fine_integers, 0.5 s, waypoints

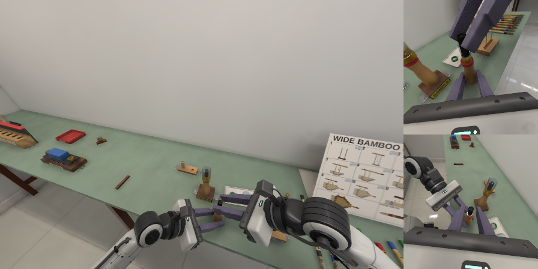R 377 7 138, 30 68 -67, 92 -40 1, 34. L 379 9 24, 48 -68 -56, -82 -57 0, 34. Base. Camera 155 20 574, 78 18 -60, 22 -97 0
37687,699,13767,-21159,-13894,-9479,3357,37940,893,2434,21665,-11320,11589,3425,0,0,0

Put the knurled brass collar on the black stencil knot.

43898,-649,17622,-21434,-14327,-8955,4416,37918,953,2188,21696,-11343,11560,2425,-3,0,-1
